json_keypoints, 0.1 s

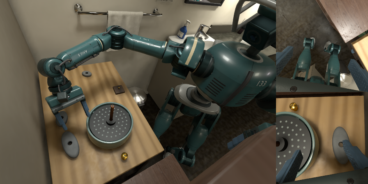R 422 -527 145, 24 46 -85, 89 -46 -1, 81. L 357 50 284, 0 0 -100, 0 -100 0, 110. Base. Camera 622 -310 640, -68 -7 -73, -32 92 20
{"right": {"points": [393.3, -582.5, 247.7, 377.0, -503.5, 145.7, 466.0, -550.2, 144.9]}, "left": {"points": [356.5, 50.5, 404.4, 356.7, -14.6, 284.5, 356.6, 115.4, 284.4]}, "base": [0.0, 0.0, 0.000]}

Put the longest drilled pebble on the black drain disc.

{"right": {"points": [426.7, -584.0, 211.9, 415.8, -506.1, 108.3, 501.4, -558.8, 108.4]}, "left": {"points": [356.9, 50.4, 404.3, 356.9, -14.7, 284.3, 356.8, 115.3, 284.2]}, "base": [0.0, 0.2, 0.000]}
